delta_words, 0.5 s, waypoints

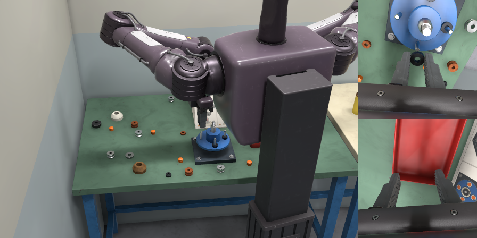R 357 935 1387, 0 100 0, -34 0 94, 51. L 64 910 1314, 0 100 0, 25 0 -97, 20. Base. Camera 1047, -1 56 83, 100 2 0

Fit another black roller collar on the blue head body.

R right 0 L left 1 down 42 tipaway 0 close 6 B500500500
